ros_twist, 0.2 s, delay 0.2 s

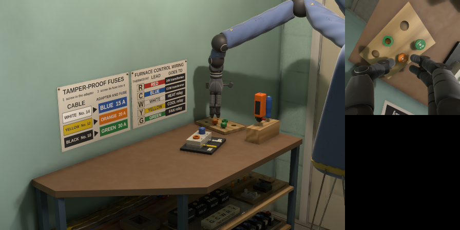R 845 -126 85, 0 1 -100, -59 81 1, 36, tips 0 -30 176, 15 28 178, -15 29 178. Camera -669 1781 808, 66 -69 -29, -73 -69 -1

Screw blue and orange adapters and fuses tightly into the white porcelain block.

twist: {linear: {x: 0.001, y: -0.002, z: -0.063}, angular: {x: 0.00, y: 0.00, z: 0.00}}
gripper: {position: 0.036}
thumb: {thumb_x: 0.000, thumb_y: 0.000, thumb_z: 0.000}
index: {index_x: 0.000, index_y: 0.000, index_z: 0.000}
middle: {middle_x: 0.000, middle_y: 0.000, middle_z: 0.000}
